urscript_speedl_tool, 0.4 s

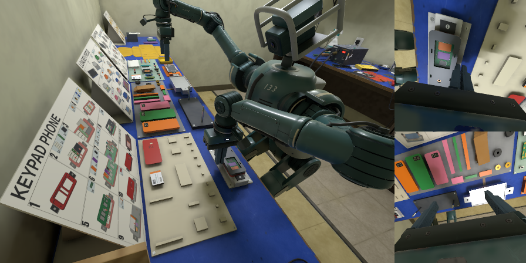R -141 250 945, 0 100 0, -30 0 95, 110. L 97 447 456, 0 100 0, -95 0 -31, 3. Base. Camera 480, 3 59 81, 100 -5 0

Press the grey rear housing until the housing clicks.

speedl(in_tool([0.000, 0.000, 0.000, 0.00, 0.00, 0.00]), a=5) # right
rq_move(0) # right
speedl(in_tool([0.001, -0.013, -0.035, 0.00, 0.00, 0.00]), a=5) # left
rq_move(155) # left
set_base([0.000, 0.000, 0.000])
